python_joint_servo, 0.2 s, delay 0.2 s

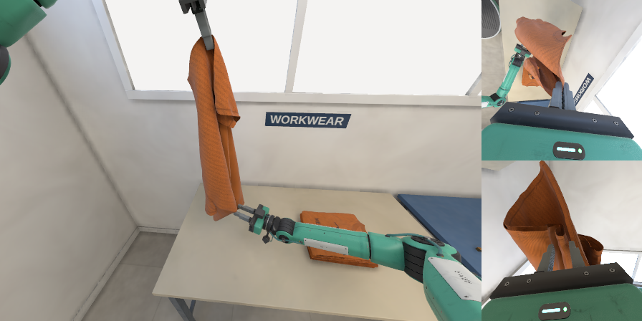R joints 54 40 -89 97 -121 -20 0, 607 -8 321, 47 88 3, -88 47 1, 30. L joints 133 15 -88 57 112 -98 137, 649 60 909, 36 -21 -91, 93 3 37, 2. Torso joints 874. Base. Head -2 33. Camera 146 -4 884, 83 -3 -55, -3 -100 0
right.servo_j([0.936, 0.694, -1.561, 1.691, -2.113, -0.352, 0.002])
right.gripper.move(0.030)
left.servo_j([2.313, 0.267, -1.543, 0.997, 1.954, -1.706, 2.399])
left.gripper.move(0.002)
torso.move(0.874)
base.move(0.000, 0.000, 0.000)
head.move(-0.031, 0.581)

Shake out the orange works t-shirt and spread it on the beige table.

right.servo_j([0.938, 0.640, -1.552, 1.646, -2.105, -0.338, -0.005])
left.servo_j([2.313, 0.267, -1.544, 0.996, 1.954, -1.706, 2.399])
left.gripper.move(0.000)
